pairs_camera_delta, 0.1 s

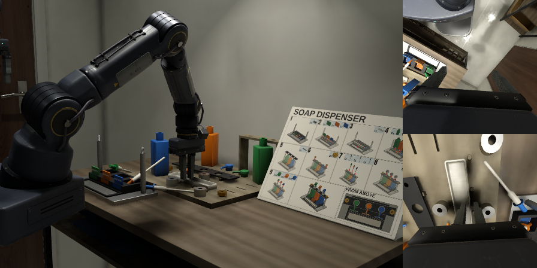R -45 130 1478, -1 99 16, -76 10 -64, 17. L -641 -168 1436, -1 99 16, -93 -6 37, 110. Base. Camera 1192, 0 -99 -16

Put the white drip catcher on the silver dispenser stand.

R: position x=-1 y=+11 z=+1 | L: position x=+0 y=+0 z=+0 | base forward=+0 left=+0 turn_left=+0.0
